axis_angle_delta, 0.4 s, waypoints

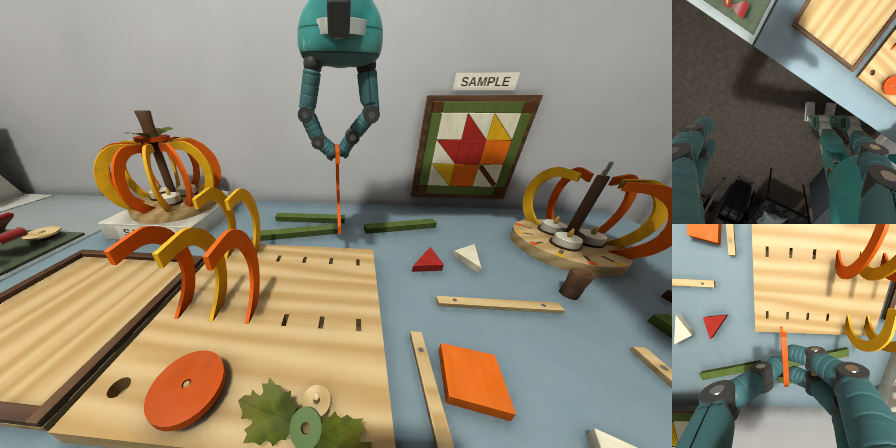R 471 -174 185, 6 -1 -100, 41 91 1, 0, tips 0 -7 145, 12 9 146, -12 9 146. L 299 371 316, 0 0 -100, 0 -100 0, 126, tips 0 75 145, 12 -74 147, -12 -74 147. Base. Head -25 29. Camera 190 -38 235, 79 -37 -48, -43 -90 0

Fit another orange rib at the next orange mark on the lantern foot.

right position: -2.8 -14.9 0.8; rotation: 0.03 0.01 1.00 14.9; thumb: 0.0 1.6 -0.9; index: 0.0 -1.2 -0.5; middle: 0.0 -1.2 -0.5
left position: 0.0 0.0 0.0; rotation: 0.75 -0.66 0.02 0.1
base: 0.0 0.0 0.0
